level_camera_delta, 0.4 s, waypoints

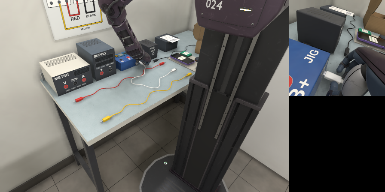R -9 526 968, -23 90 37, 81 -4 59, 11, tips 14 23 90, 14 56 91, 6 36 61, -8 34 53, -18 33 47. Base. Camera 1322, 1 62 78, 100 -2 0

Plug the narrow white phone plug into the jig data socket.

R509504487502490508499t501500500i500500500m500501501r500500501l501500503 B500500500
